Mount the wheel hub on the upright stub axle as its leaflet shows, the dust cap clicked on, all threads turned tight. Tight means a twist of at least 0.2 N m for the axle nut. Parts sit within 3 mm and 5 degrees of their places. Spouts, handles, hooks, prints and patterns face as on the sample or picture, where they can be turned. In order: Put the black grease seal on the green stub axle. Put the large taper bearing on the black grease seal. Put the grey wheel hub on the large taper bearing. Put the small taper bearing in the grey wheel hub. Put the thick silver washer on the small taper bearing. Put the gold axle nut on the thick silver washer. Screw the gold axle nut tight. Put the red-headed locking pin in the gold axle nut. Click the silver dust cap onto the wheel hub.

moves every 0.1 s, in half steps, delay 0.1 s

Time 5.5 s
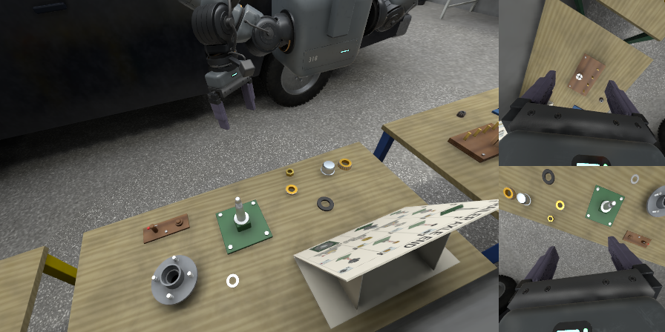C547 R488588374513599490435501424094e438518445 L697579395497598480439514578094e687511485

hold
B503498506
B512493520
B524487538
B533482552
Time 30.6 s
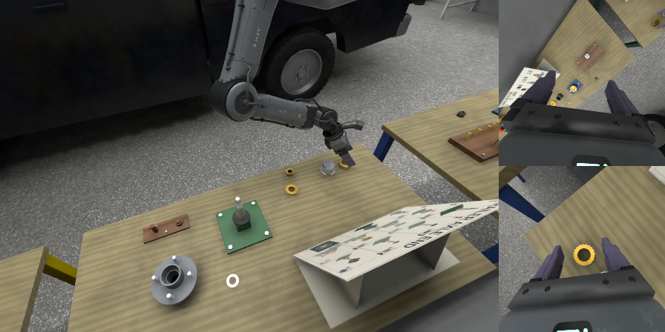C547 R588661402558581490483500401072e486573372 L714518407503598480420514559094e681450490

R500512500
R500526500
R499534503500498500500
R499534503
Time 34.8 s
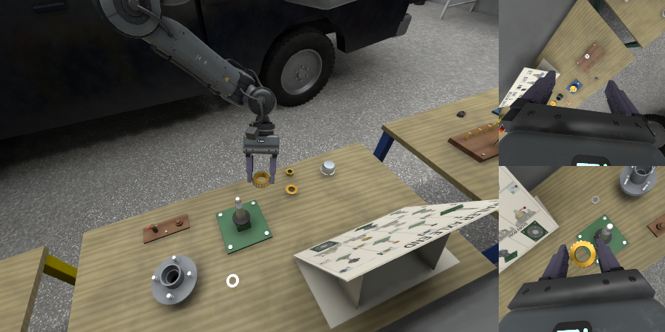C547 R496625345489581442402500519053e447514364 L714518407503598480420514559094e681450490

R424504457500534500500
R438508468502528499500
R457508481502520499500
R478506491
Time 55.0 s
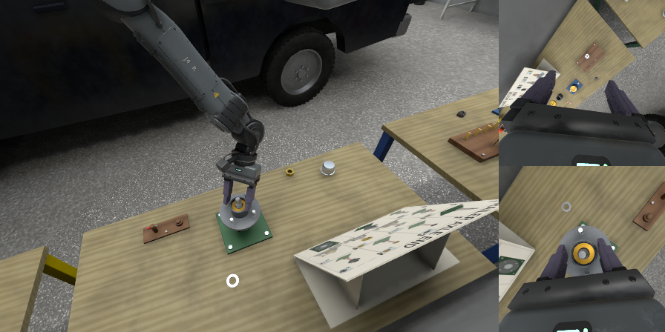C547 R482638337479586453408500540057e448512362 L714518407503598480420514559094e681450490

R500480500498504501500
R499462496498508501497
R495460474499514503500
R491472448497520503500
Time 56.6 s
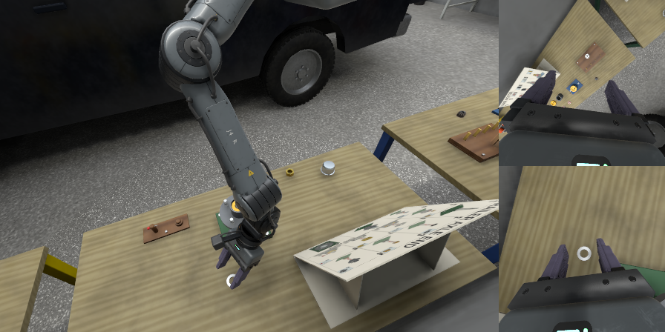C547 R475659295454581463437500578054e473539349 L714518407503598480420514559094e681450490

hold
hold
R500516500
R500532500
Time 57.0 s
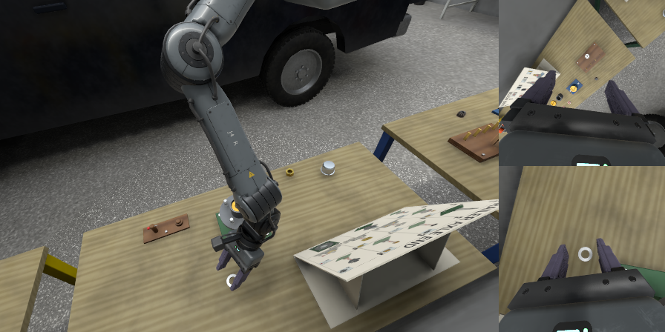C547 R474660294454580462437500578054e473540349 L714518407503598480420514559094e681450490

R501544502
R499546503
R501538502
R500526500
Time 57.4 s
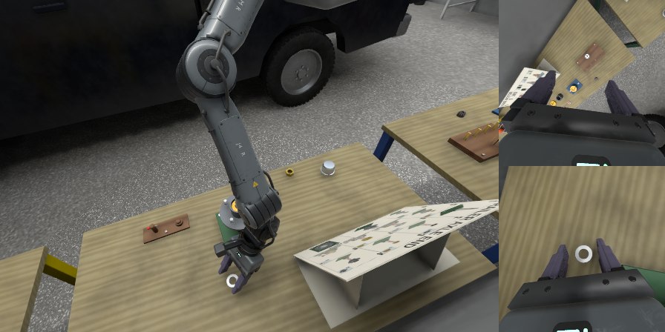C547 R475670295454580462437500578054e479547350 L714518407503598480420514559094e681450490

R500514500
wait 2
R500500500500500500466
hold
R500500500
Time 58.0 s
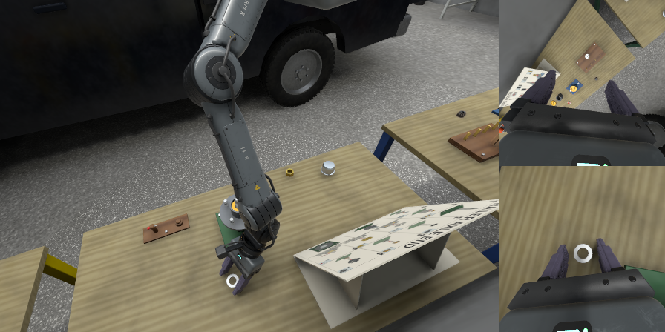C547 R474672295454580462437500577054e480549350 L714518407503598480420514559094e681450490

hold
hold
hold
hold
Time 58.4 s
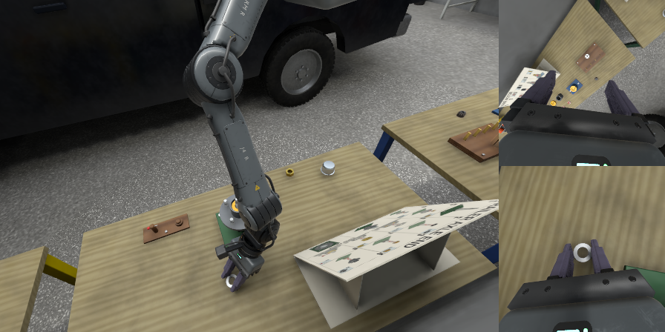C547 R474672295454580462437500577034e480549350 L714518407503598480420514559094e681450490

hold
R500480500500496500500
R501460502500492500500e471462491
R498448505500490500500
R503440514500490500500
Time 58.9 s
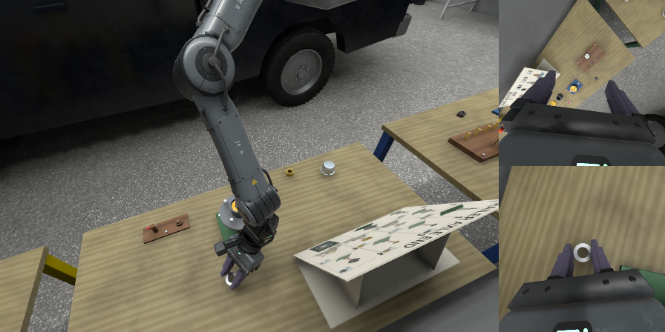C547 R475664295456580460433500574034e475542349 L714518407503598480420514559094e681450491

R505432532500486500500
R507426544500484500500
R508424554501482502500
R510422558501482502500
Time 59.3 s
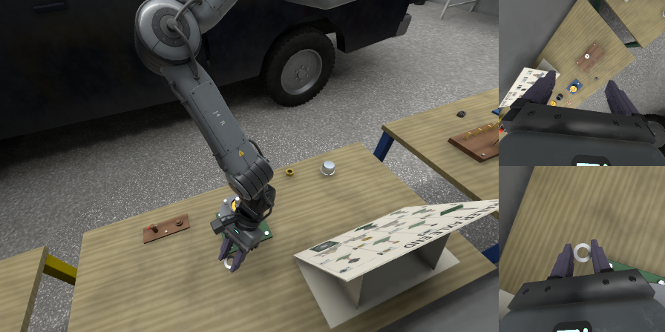C547 R476648304461580455425500566034e461527352 L714518407502598480420514559094e681450491

R510422558500482500500
R510424560500482500500
R511432568500480500500
R513444574500480500500
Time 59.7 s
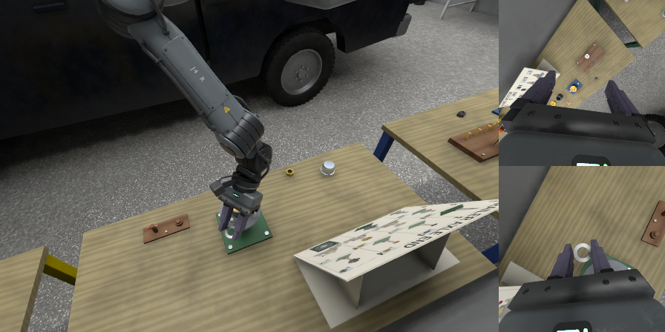C547 R479631318468580450416500554034e450513360 L714518407502598480420514559094e681450491

R513466580500480500500
R514486582502480499500
R513500568500484500500
R508506546500490500500
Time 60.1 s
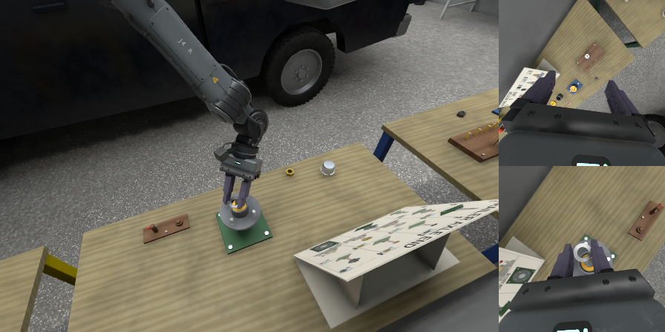C547 R482627335475580446409500542034e446507365 L714518407502598480420514559094e681450491

R503506522
hold
hold
hold
R500518500
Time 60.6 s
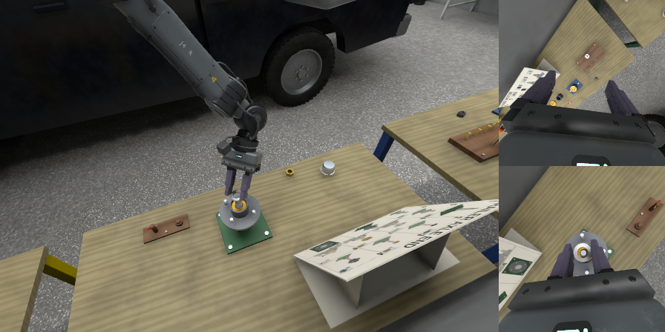C547 R482628338476581446409500541034e446507365 L714518407503598480420514559094e681450490

R500534500
R500536500
R500530500
R500526500
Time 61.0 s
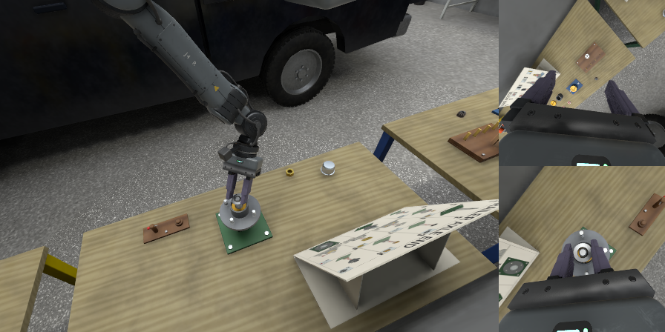C547 R482634338476581446409500541034e448514363 L714518407503598480420514559094e681450490

R500522500500500500516
R500514500
hold
hold
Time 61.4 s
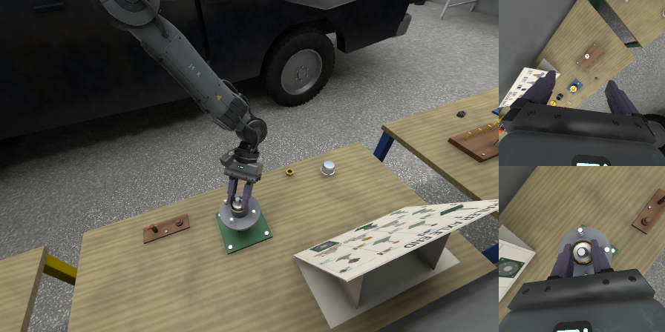C547 R482638338476581446409500541035e449516362 L714518407503598480420514559094e681450490

hold
hold
hold
hold
R508490518504496499500
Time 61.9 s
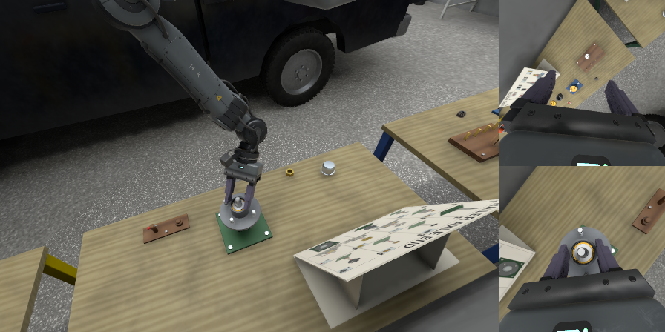C547 R482638338476581446409500541050e449516362 L714518407503598480420514559094e681450490

R520484540509492497497
R536492560518488496500
R551506573522484497500
R560524576524482496500
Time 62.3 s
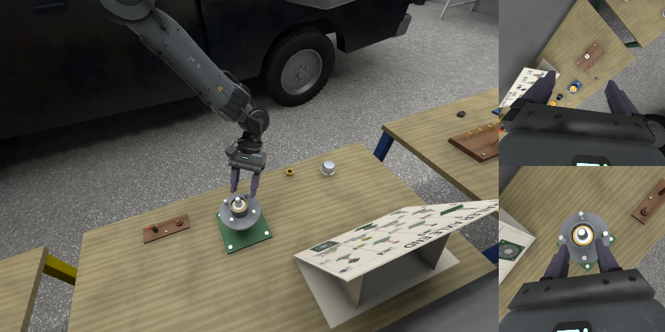C547 R490636350482587454405498532047e449515362 L714518407503598480420514559094e681450490

R562538576524482496500
R565544573524482496500
R565544573526482495500e535554479
R565544573526484495500e540554475
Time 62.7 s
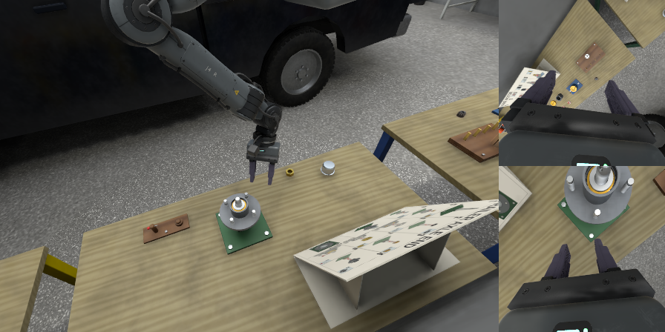C547 R504646366491595469402496518047e454525359 L714518407503598480420514559094e681450490

R565542571524484496500
R564542575524482496500
R562544574524482496500
R562542569524484496500
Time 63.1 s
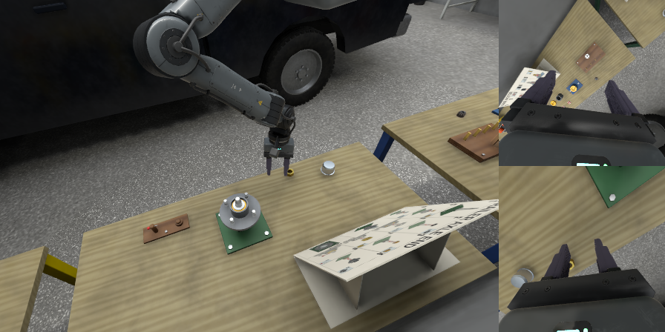C547 R518655382497599486400498504047e464539356 L714518407503598480420514559094e681450490

R558538564522486497500
R546530552518488496500
R532522538512492498500
R515510520506496500500
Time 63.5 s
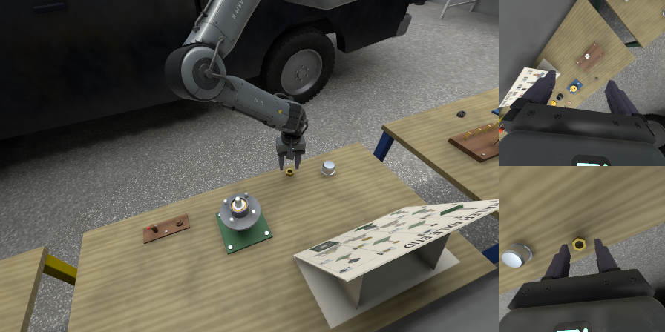C547 R528662394500600499400500495047e473550356 L714518407503598480420514559094e681450490

hold
R499500498
hold
R502502499
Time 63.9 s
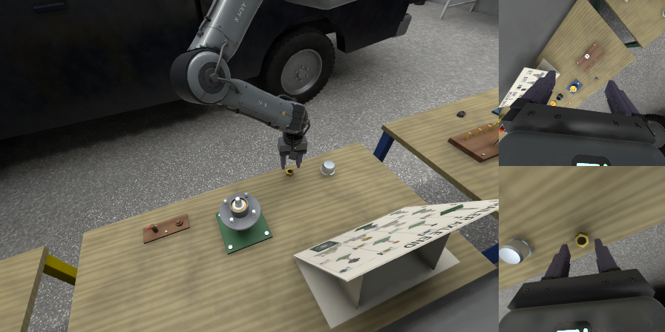C547 R529662395500600500400500495047e473550356 L714518407503598480420514559094e681450490

R500512500
R497524499
R500534500
R500536500
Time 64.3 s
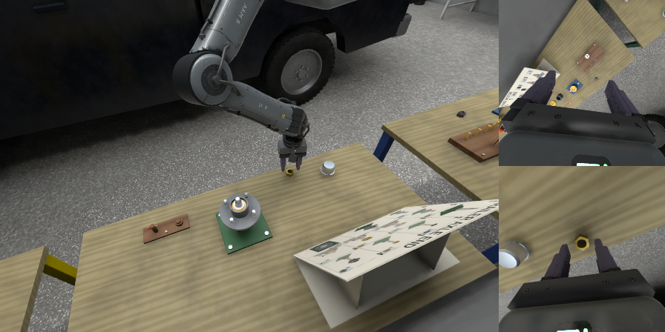C547 R529667394500600500400500495047e475553357 L714518407503598480420514559094e681450490

R498530501
R498522501
R500512500
hold
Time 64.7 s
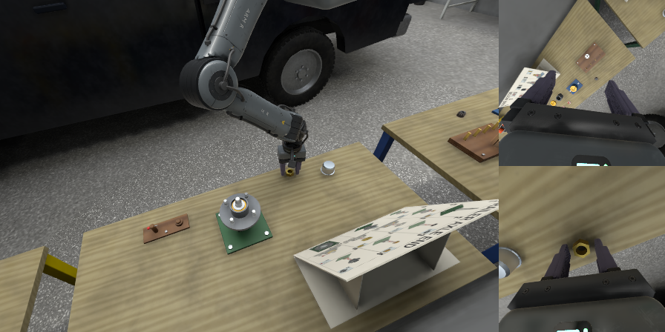C547 R529672395500600500400500495047e477555358 L714518407503598480420514559094e681450490

hold
R500500500500500500466
hold
hold
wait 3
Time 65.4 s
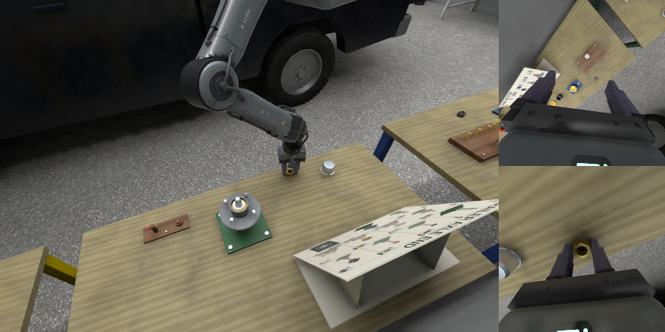C547 R529672395500600500400500495028e477555358 L714518407503598480420514559094e681450490

hold
hold
R499480498500492500500e498486488
R497458497500484500500
R487442486500476500500
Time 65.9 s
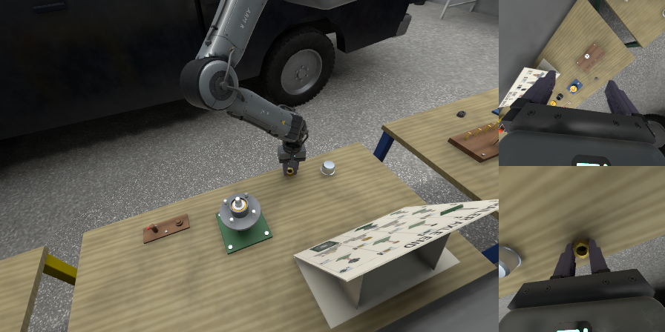C547 R529669394500600500400500490028e476552356 L714518407503598480420514559094e681450490

R476436474500468500500
R463436456500464500500
R455442444500462500500
R449446439500462500500
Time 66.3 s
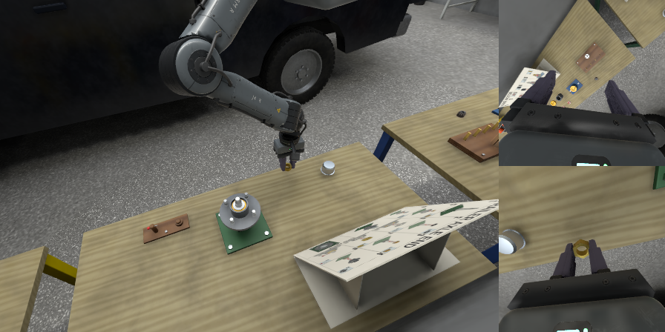C547 R523655387500600500406500467028e466538353 L714518407503598480420514559094e681450490

R447446440500464500500
R449446437500464500500
R449448437501462502500
R449446439500462500500
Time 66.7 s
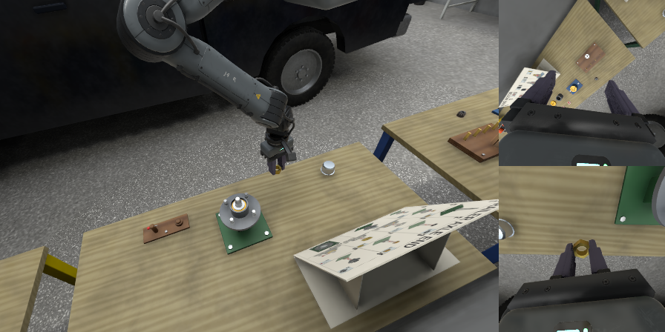C547 R511643373500600500419500441028e455520357 L714518407502598480420514559094e681450490

R449446439500464500500
R449448437500464500500
R449452437500462500500
R446462436500462500500
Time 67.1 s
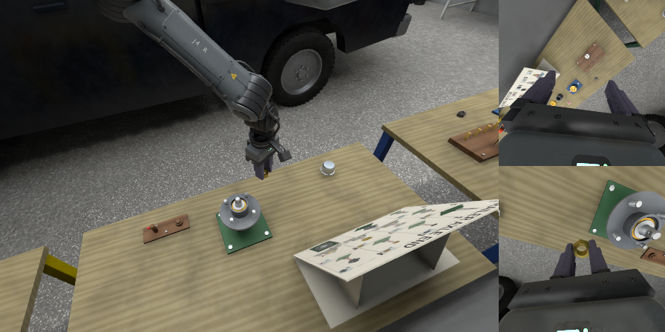C547 R500632360500600500439500421028e446506365 L714518407503598480420514559094e681450490

R446472436501464502500
R448486435500464500500
R451500439500466500500
R460508451498474501500
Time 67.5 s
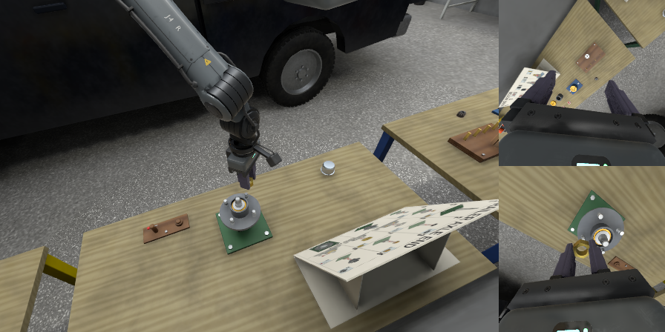C547 R488627346501600500463501407028e444501368 L714518407503598480420514559094e681450490

R473510465498482501500
R486506484
R494502496500496500500
hold
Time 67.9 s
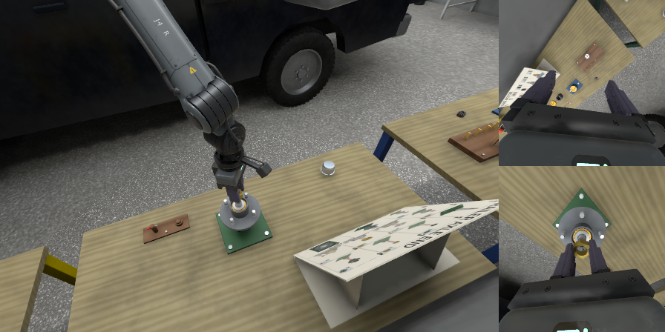C547 R483628339500600500474500403028e444501368 L714518407503598480420514559094e681450490

hold
R501514502
R501528502
R502530499
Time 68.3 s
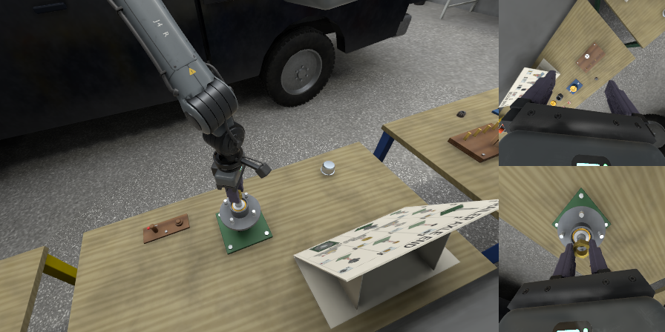C547 R483631340500600500475500403028e445503367 L714518407503598480420514559094e681450490

R499524498
R500520500
R501518502
R500516500
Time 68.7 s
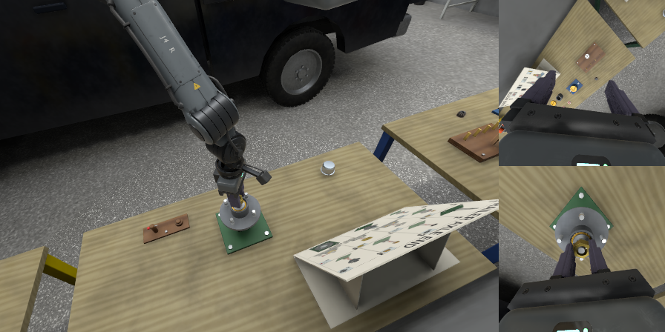C547 R483636340500600500475500403028e446506364 L714518407503598480420514559094e681450490

R500512500
R500506500
hold
hold
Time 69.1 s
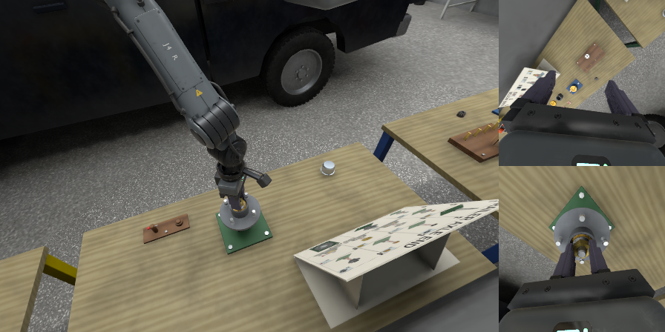C547 R483638340500600500475500403028e447507364 L714518407503598480420514559094e681450490

R500504500500546500500
R500504500500590500500
R500504500500604500500
R500502500500606500500
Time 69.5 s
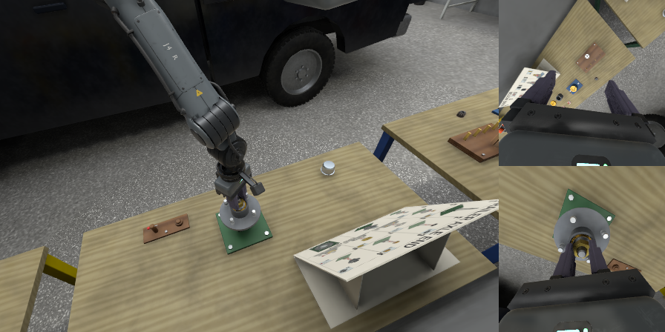C547 R483638340500600500429500429028e447507364 L714518407503598480420514559094e681450490

R500502500500608500500
R500502500500608500500
R500502500500608500500
R500502500500608500500
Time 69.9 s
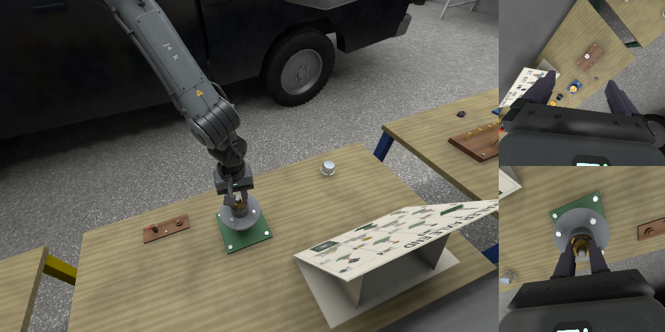C547 R483638340500600500400500502028e447507364 L714518407503598480420514559094e681450490

R500502500500606500500
R500502500499606498500
R502502499499608498500
R502502499499606498500
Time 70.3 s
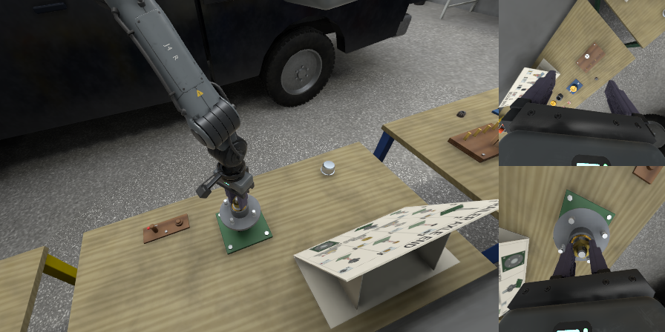C547 R483638340500600500433500574028e447507364 L714518407503598480420514559094e681450490

R502502499499606498500
R502502499499606498500
R502502499499606498500
R502502499499606498500
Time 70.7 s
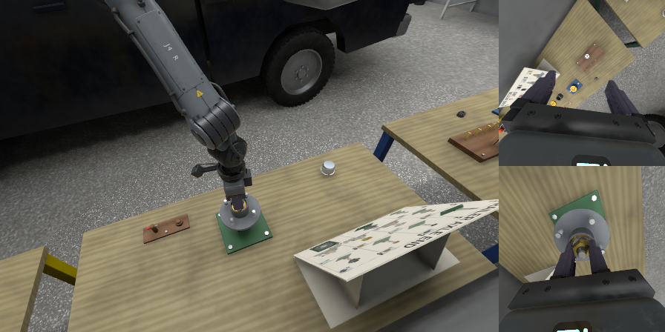C547 R483638340500600500507500600028e447507363 L714518407503598480420514559094e681450490

R502502499497606499500
R502502499497606499500
R502502499497606499500e496504506 Le501500502
R502502499497606499500
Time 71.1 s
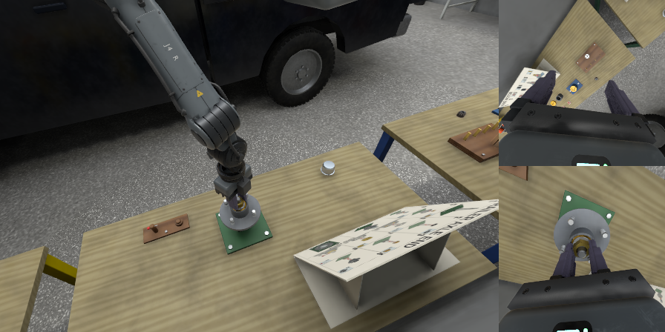C547 R483638340500600500574500567028e447507364 L714518407503598480420514559094e681450490

R502502499498614501500
R502502499498610501500
R502502499498606501500
R500502500498598501513
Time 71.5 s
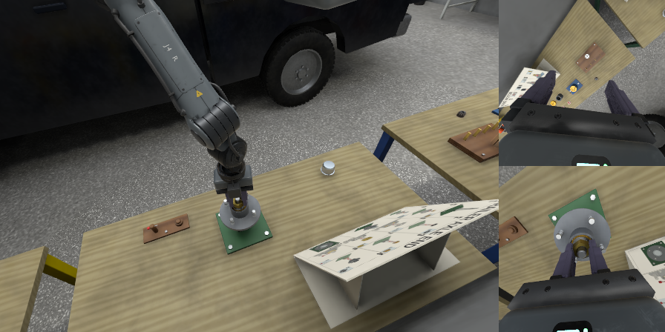C547 R483638340500600500599500489028e447508364 L714518407503598480420514559094e681450490

R499502498498560501500
R499502498498522501500
hold
hold
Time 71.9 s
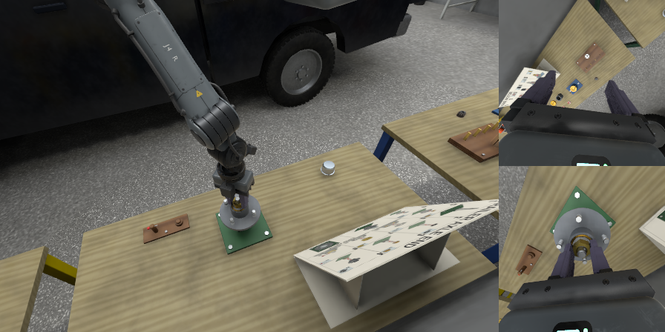C547 R483638339500600500593500462041e447508364 L714518407503598480420514559094e681450490

hold
hold
hold
R500498500500454500500
R500500500500410500500
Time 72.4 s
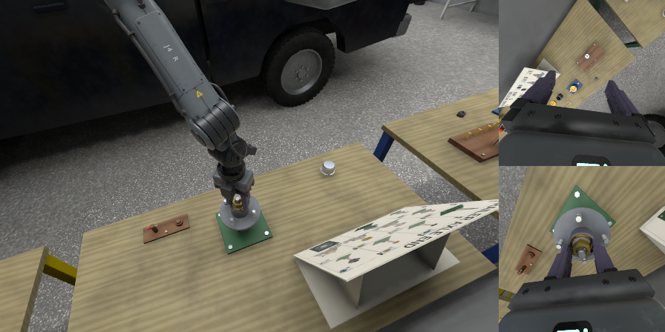C547 R483638339500600500597500476041e447507364 L714518407503598480420514559094e681450490

R500500500500396500500
R501500502500394500500
R502500499500394500500
R500500500501394502500
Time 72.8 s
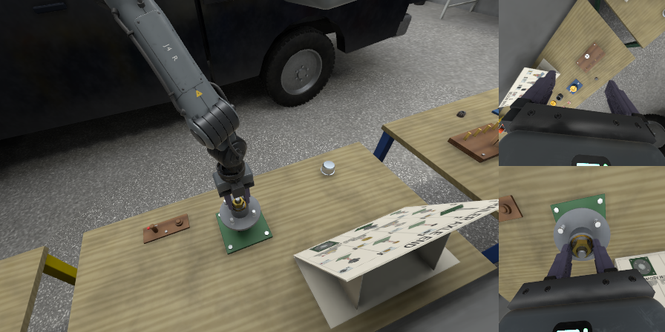C547 R483638339500600500585500553041e447507364 L714518407503598480420514559094e681450490

R500500500501396502500
R500500500500396500500
R498500501500394500500
R500500500500394500500
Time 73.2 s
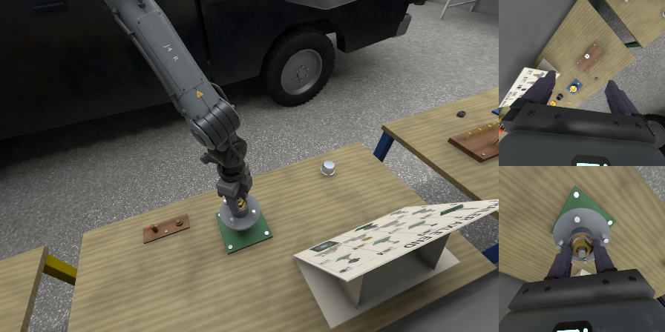C547 R483638340500600500521500598041e447507364 L714518407503598480420514559094e681450490

R502500499500394500500
R500500500500394500500
R500500500498394501500
R500500500498394501500
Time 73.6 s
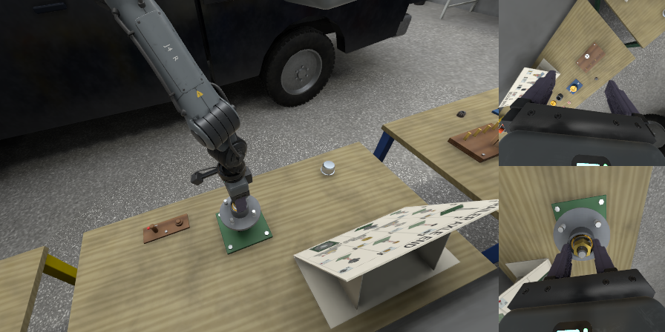C547 R483638339500600500444500583041e447507364 L714518407503598480420514559094e681450490

R500500500500394500500
R500500500500394500500
R500500500500394500500
R500500500500394500500
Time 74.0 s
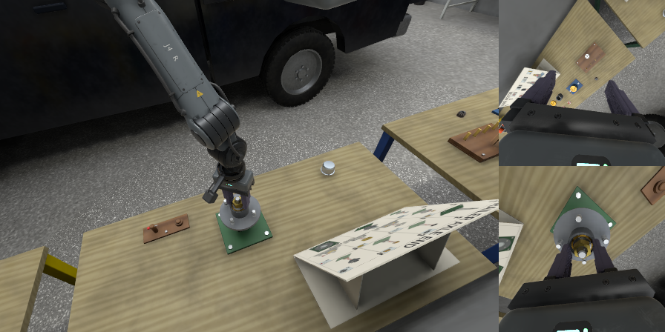C547 R483638340500600500400500507041e447507363 L714518407503598480420514559094e681450490

R500500500500396500500
R500500500500394500500
R500500500498394501500
R500500500498394501500e498504505 Le500500500
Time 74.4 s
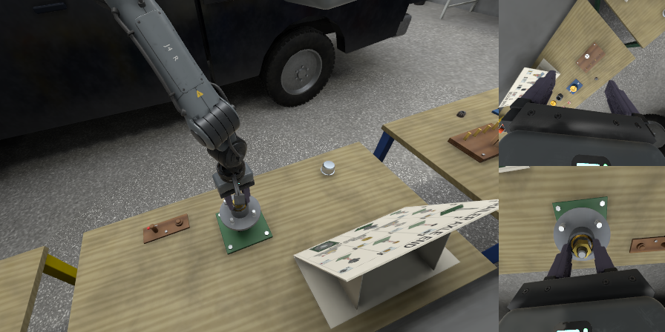C547 R483638339500600500420500441041e447507363 L714518407503598480420514559094e681450490

R500500500501394502500
R501500497500392500500
R499500503500394500500
R498500501500402500500
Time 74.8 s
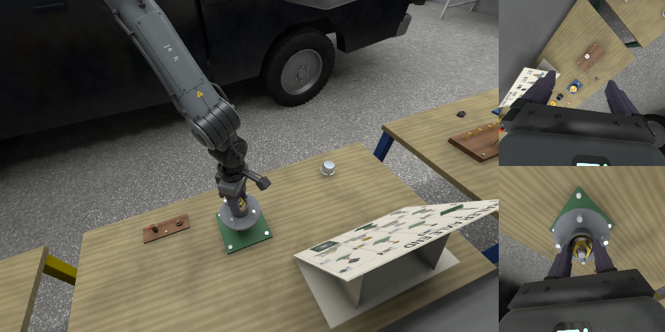C547 R483638340500600500487500401041e447507364 L714518407503598480420514559094e681450490

R500500500500438500500
R502500499500478500500
hold
R500500500500500500474
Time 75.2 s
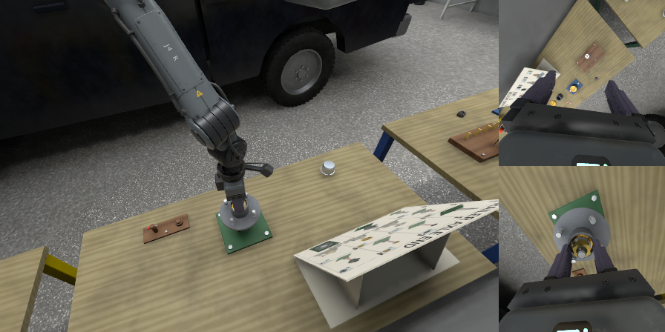C547 R483638340500600500515500401041e447507364 L714518407503598480420514559094e681450490

hold
hold
hold
hold
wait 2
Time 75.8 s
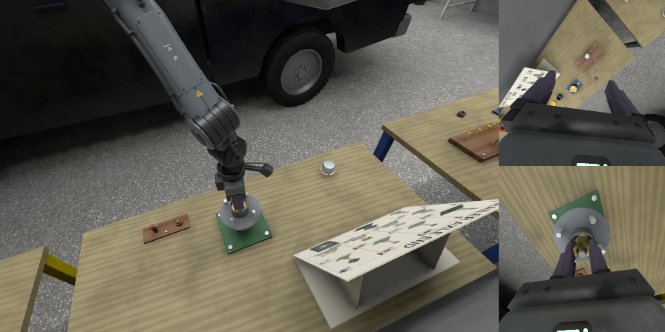C547 R483638340500600500515500401028e447507364 L714518407503598480420514559094e681450490

hold
R500500500500546500500
R500500500500590500500
R500500500500604500500
R500500500500606500500
